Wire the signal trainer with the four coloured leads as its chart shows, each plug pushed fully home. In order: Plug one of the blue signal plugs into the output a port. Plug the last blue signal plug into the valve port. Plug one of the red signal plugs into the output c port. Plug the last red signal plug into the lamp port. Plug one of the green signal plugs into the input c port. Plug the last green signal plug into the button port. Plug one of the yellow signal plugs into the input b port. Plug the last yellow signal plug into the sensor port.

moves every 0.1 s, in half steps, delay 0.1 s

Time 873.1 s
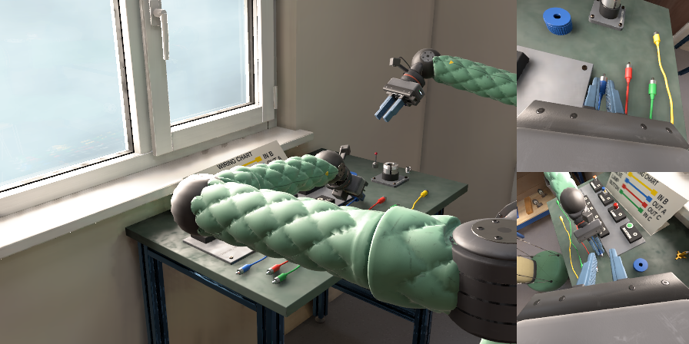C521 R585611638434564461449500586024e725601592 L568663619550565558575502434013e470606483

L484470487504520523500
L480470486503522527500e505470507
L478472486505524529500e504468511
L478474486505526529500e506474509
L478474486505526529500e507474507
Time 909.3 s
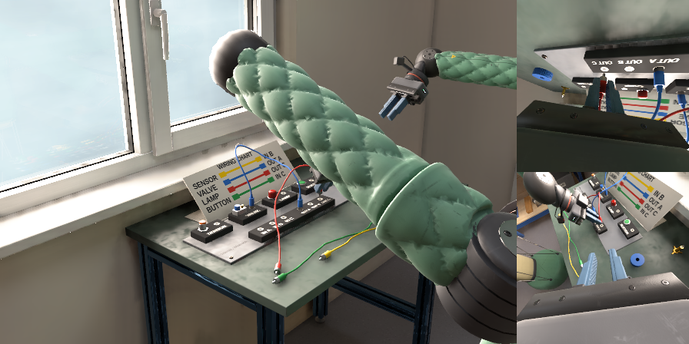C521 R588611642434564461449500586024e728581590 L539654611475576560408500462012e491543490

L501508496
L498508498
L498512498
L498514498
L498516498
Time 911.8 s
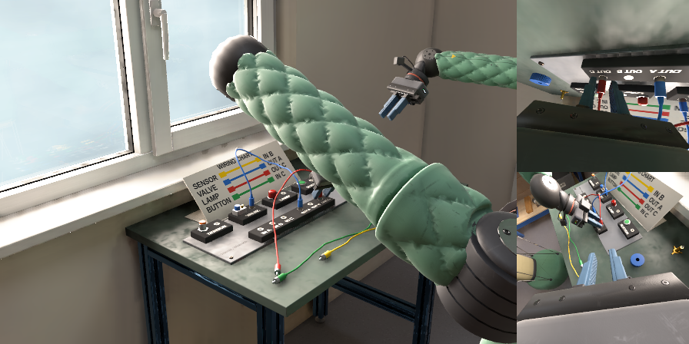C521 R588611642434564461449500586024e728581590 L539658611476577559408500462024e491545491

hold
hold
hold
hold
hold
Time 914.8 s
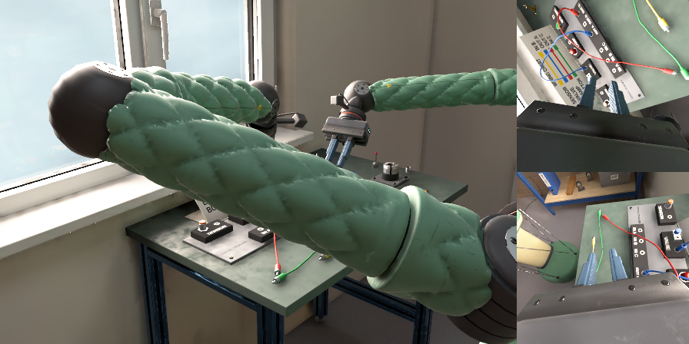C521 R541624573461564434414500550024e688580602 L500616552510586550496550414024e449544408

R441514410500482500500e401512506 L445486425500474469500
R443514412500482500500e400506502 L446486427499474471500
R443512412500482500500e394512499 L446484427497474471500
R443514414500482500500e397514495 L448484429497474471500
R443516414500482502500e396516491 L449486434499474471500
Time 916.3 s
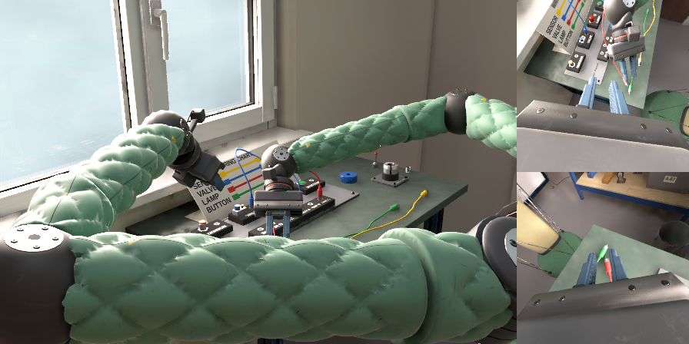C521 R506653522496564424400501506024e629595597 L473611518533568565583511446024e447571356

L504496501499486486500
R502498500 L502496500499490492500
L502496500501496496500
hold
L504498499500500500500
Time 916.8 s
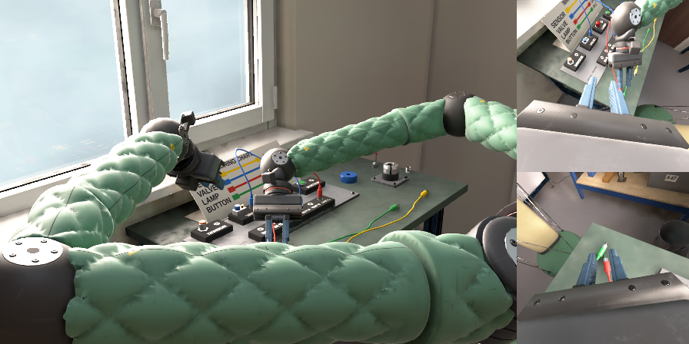C521 R506654522496564424400501506024e629596597 L473611518533564569590500456024e447573354

L504496499
hold
hold
hold
R504498501 L504498501
R506498501 L506498501
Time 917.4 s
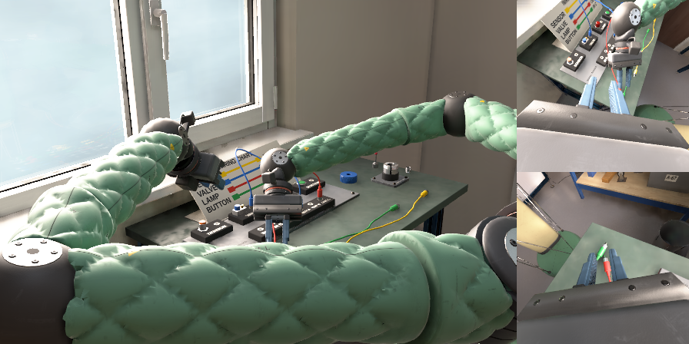C521 R506654522496564424400501506024e629596597 L474611518534564569590500456024e447573354

hold
hold
hold
R502506500
R504516503
R504528503500498502500
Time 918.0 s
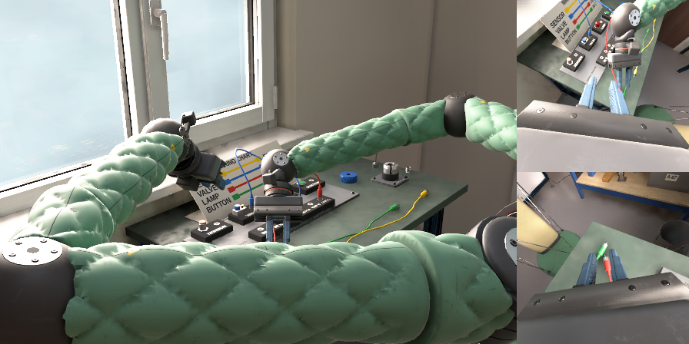C521 R506655522496564424400501506024e629596597 L474611518534564569590500456024e447572354

R504536503
R502536502
R502528502
R502518500e489510496 L504496499
R502510498e487508496 Le497494514
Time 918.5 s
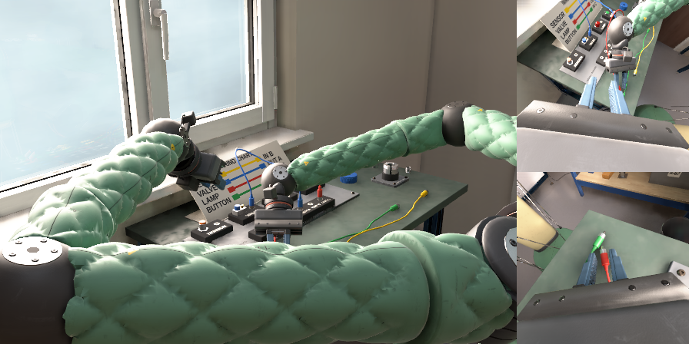C521 R506664523496564423400500505024e629602597 L474611518534564569590500456024e447572354

R502504498
hold
hold
R502496500500500500476
hold
hold
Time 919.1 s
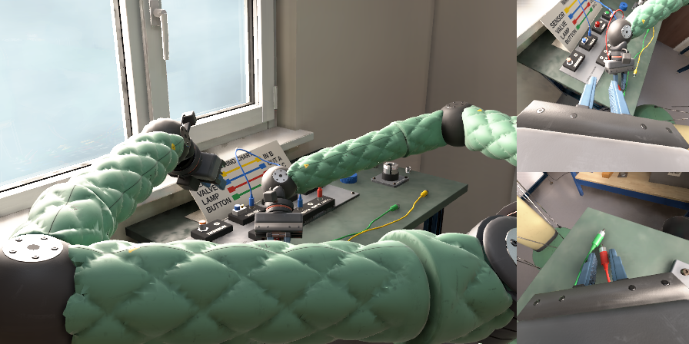C521 R506666523496564423400500505024e628603596 L474611518534564569590500456024e447572354

hold
hold
hold
hold
hold
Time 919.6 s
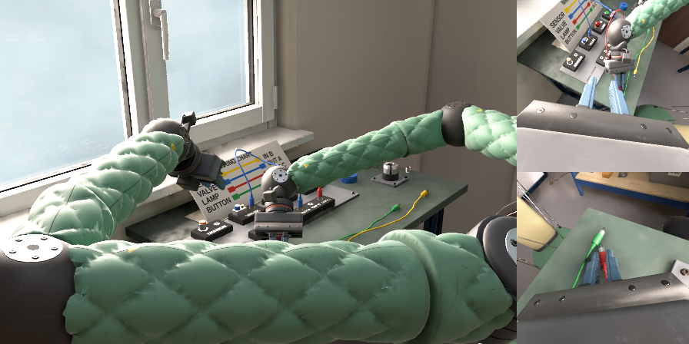C521 R506666523496564423400500505012e628603597 L474611518534564569590500456024e447572354

hold
hold
hold
R502490500
R503480505502498500500
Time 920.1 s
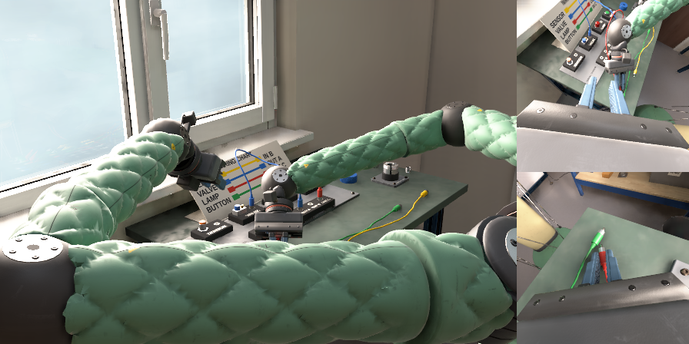C521 R506666523496564423400500505012e628603597 L474611518534564569590500456024e447572354

R503466515508496503500
R504456525513494506500
R505448540521490510500
R506440554526486513500e502442500
R507438560528482515500e502436498 Le496500509
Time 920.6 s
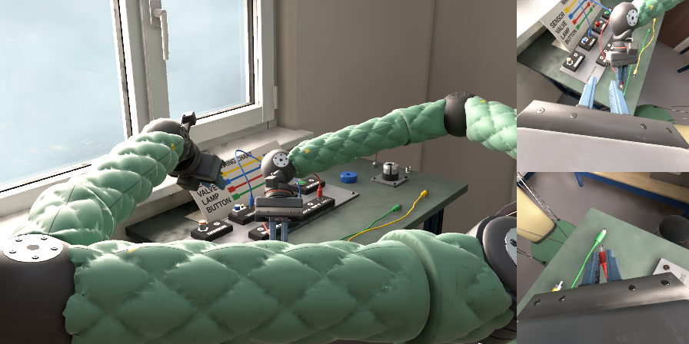C521 R507657529497571430400495500012e630594597 L474611518534564569590500456024e447572354

R508438565532482516500
R508444565532482516500
R506436566532482516500
R508442567532482516500
R508444569532482516500e511448494
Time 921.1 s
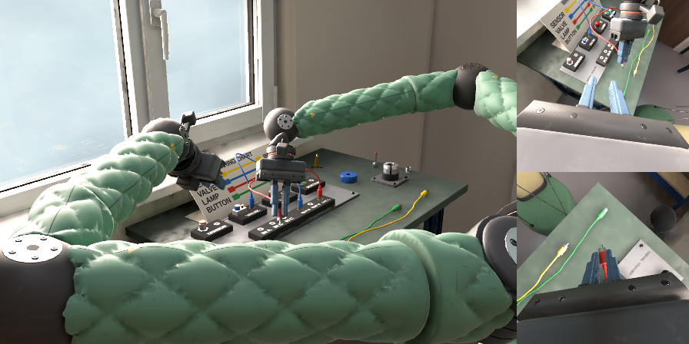C521 R508641546495587451403483481012e635577597 L474611518534564569590500456024e447572354

R507454570532484516500
R507466572532484516500
R510478581532482516500
R509486585532482516500
R509490585532482516500e520488502
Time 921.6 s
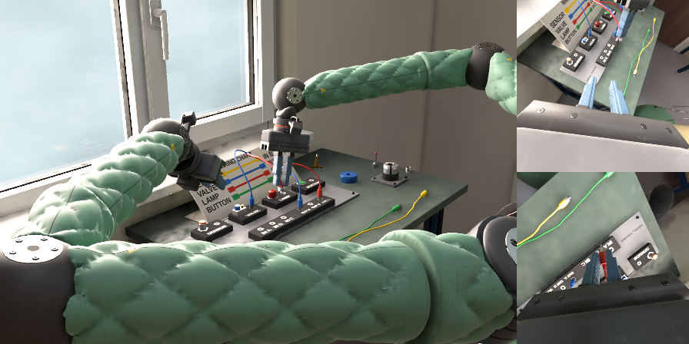C521 R509631566487596477411478459012e642565597 L474611518534564569590500456024e447572354

R509492585534484516500e522490502
R509492585534484516500e526494503
R509494585532482516500e524502504
R510492589532482516500e530504505
R510494587532484516500
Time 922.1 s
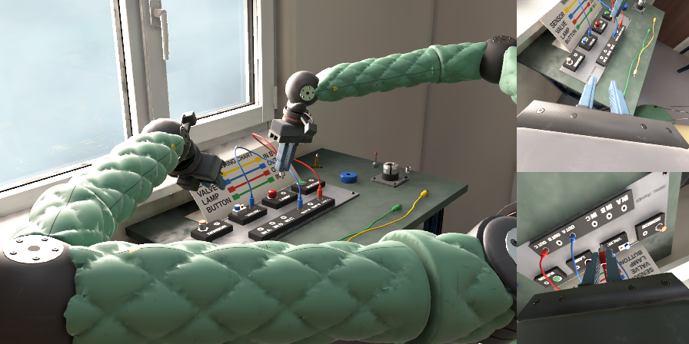C521 R511630590474597502423481439012e651562598 L474611518534564569590500456024e447572354

R509494585532484516500
R507496583531482518500
R508506579531482518500
R509518571532484516500
R508536556528486515500
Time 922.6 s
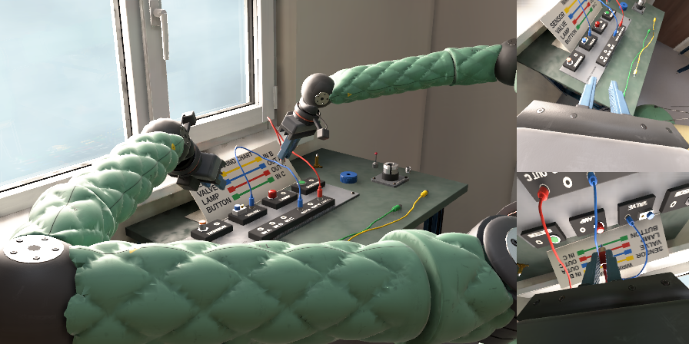C521 R513630613458587524437490423012e662564600 L474611518534564569590500456024e447572354

R505552540522486512500e511536508
R504562523517490509500
R502558511511494506500
R504548503506498503500
R504536501
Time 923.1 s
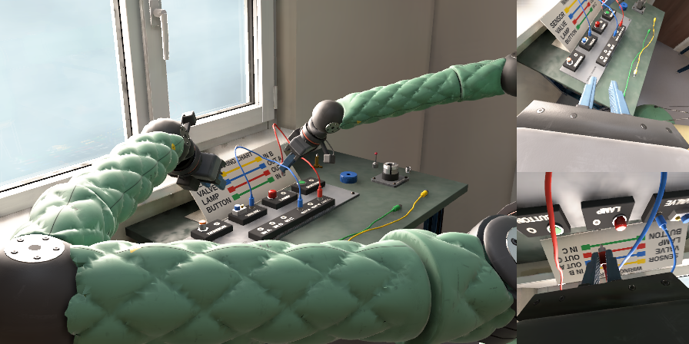C521 R513643623447577534446500416012e667572602 L474611518534564569590500456024e447572354

R502518498
R502508498
hold
hold
hold
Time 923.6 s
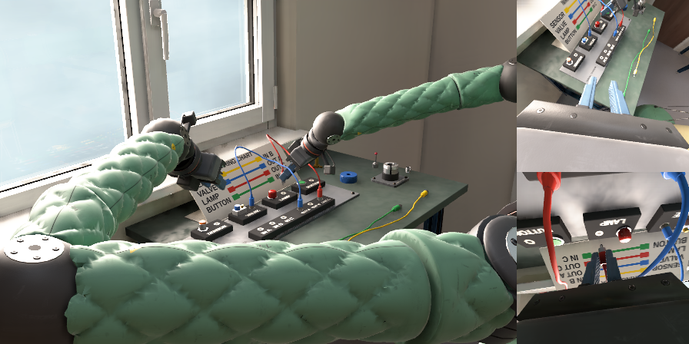C521 R514649623446577535446500416012e667576602 L474611518534564569590500456024e447572354

hold
hold
hold
R502508500
R504518501
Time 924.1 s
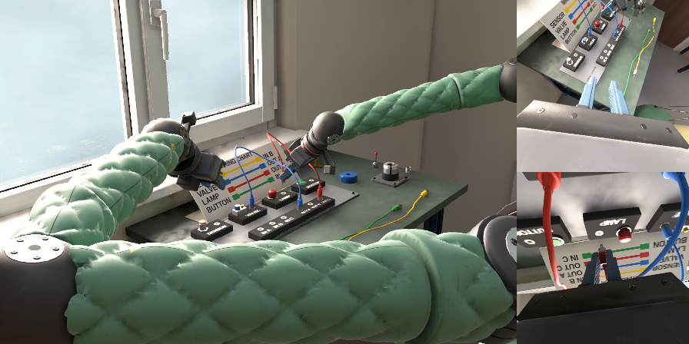C521 R514649623446577535446500416012e666576602 L474611518534564569590500456024e447572354

R504522501
R502520498
R502516498
R502512498
R502508498
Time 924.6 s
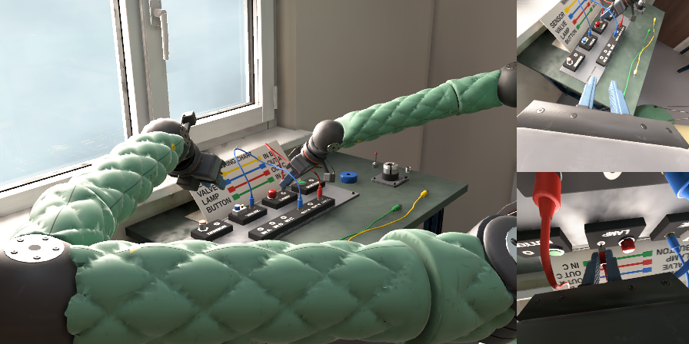C521 R514655623446577535446500416012e666579602 L474611518534564569590500456024e447572354

R502510500
R502512500
R502514500
R502518500
R502520500
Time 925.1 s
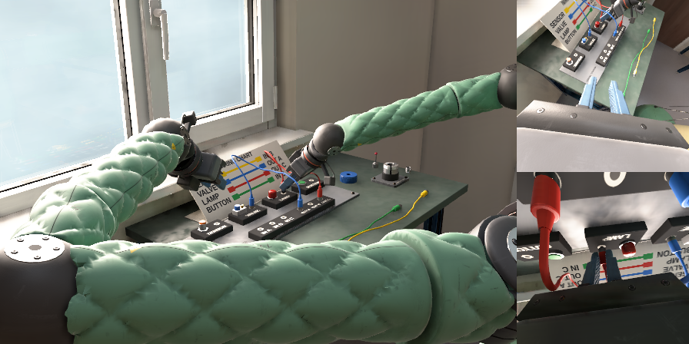C521 R514657623446576535446500416012e666580603 L474611518534564569590500456024e447572354

R502518500
hold
hold
hold
R502506500e484500499
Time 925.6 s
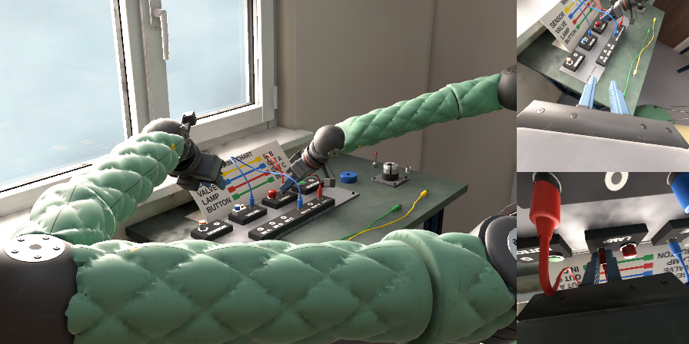C521 R514658623445576535446500416012e666581603 L474611518534564569590500456024e447572354

R502500500e484498499
R502498500e486498499
R502494500500500500500
hold
hold
R502496500500500500514
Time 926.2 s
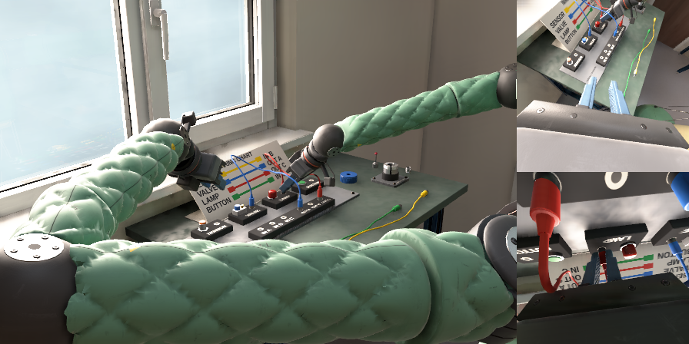C521 R514658623446577534446500416012e665580603 L474611518534564569590500456024e447572354

R502496500500500500512
hold
hold
hold
hold
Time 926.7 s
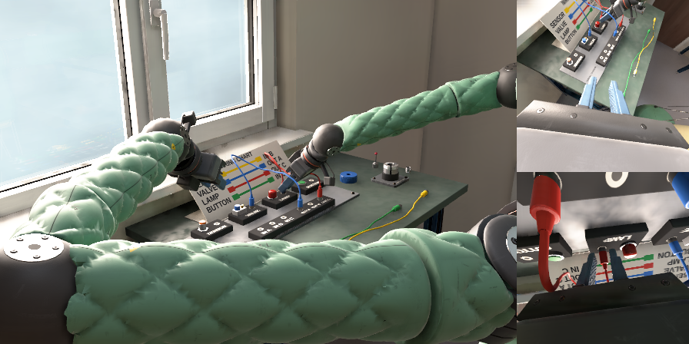C521 R514658623446577534446500416024e665580603 L474611518534564569590500456024e447572354

hold
R505492497
R509484496
R514470492
R516454491
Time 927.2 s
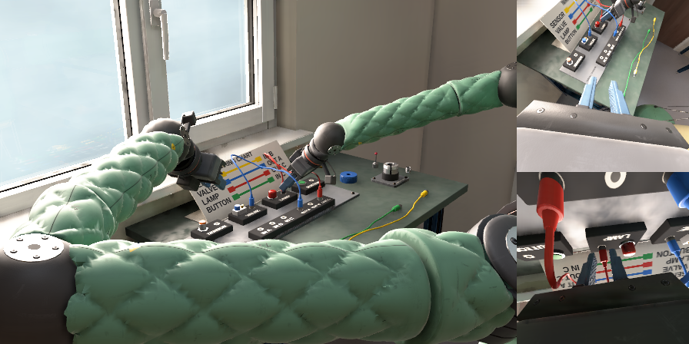C521 R515656622446577534446500416024e666579602 L474611518534564569590500456024e447572354

R516434489496504499500
R516420489492508499500
R514412492484512499500
R512416492478516498500e493464493
R506424481474520497500
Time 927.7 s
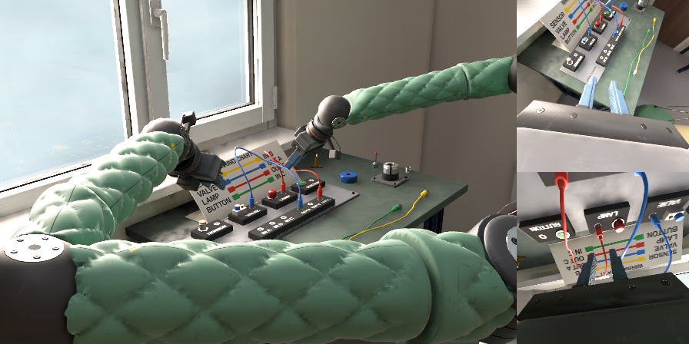C521 R518637620449580531440493420024e671571601 L474611518534564569590500456024e447572354

R502442466472522495500
R499464449470522495500
R495480436468522496500
R494494424468524496500
R493500417470524497500e460500499
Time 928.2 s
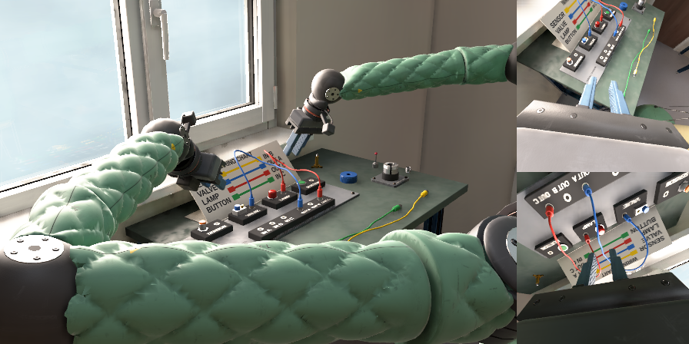C521 R517626607457589518425476438024e668564600 L474611518534564569590500456024e447572354

R492504411470522497500e460502499
R493502415470522497500e462506499
R492504411468524496500e464510499
R493502415468522496500e465510500
R493502415470522497500
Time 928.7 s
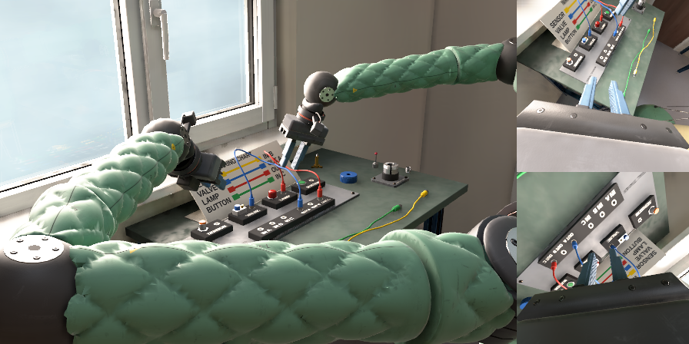C521 R515628584463593501413466465024e661563599 L474611518534564569590500456024e447572354

R494502413470522497500
R494504413468522496500
R491504415468524496500
R491504415470524497500
R492502413470522497500e466514498
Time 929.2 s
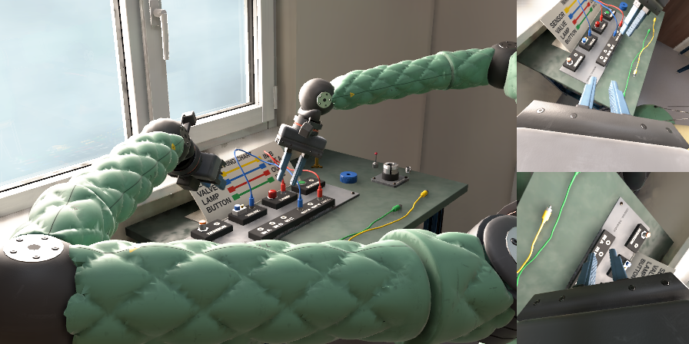C521 R512629561465592482407463495024e655566599 L474611518534564569590500456024e447572354

R494502413468522496500
R493502415468522496500
R494502413468524496500
R492504413470524497500
R492508419470522497500e473528501
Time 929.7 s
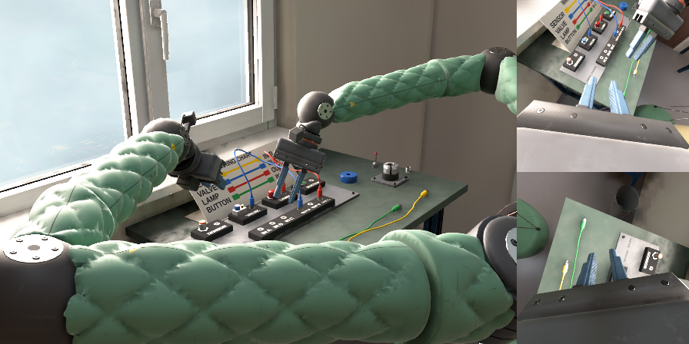C521 R509630537463586465408470525024e649569599 L474611518534564569590500456024e447572354

R494514422468522496500e475530502
R496526434468524496500
R496538444470524499500
R498552455470522499500
R499558463470522497500
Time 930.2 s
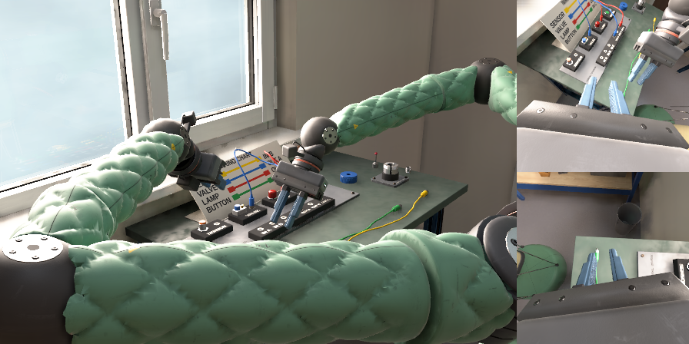C521 R507638519456575451416484552024e645576599 L474611518534564569590500456024e447572354

R500558469472520497500e493558505
R498550475478518498500e491552502
R499540482484514499500e495546503
R502528488490508500500e496538501
R503514494e492526499
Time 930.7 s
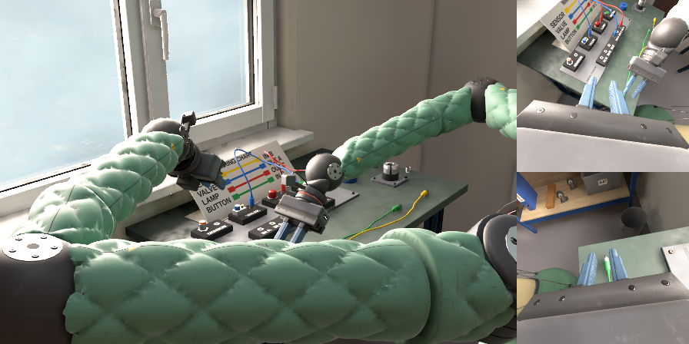C521 R506652513449565444425499566024e644588601 L474611518534564569590500456024e447572354

R503508496498500500500e492522499
hold
hold
hold
hold
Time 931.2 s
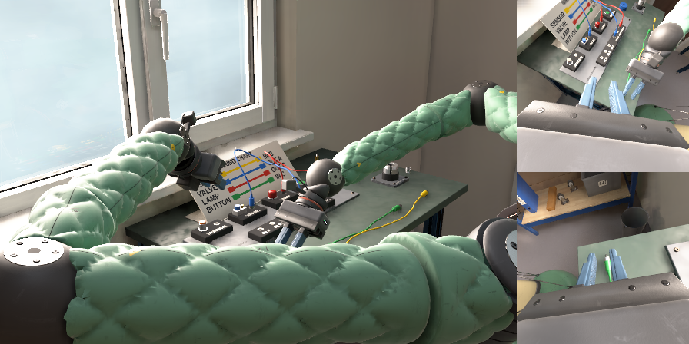C521 R506654512449564443425500566024e643590601 L474611518534564569590500456024e447573354

hold
R502506500
R502516502
R502528502
R502536502
R502536502
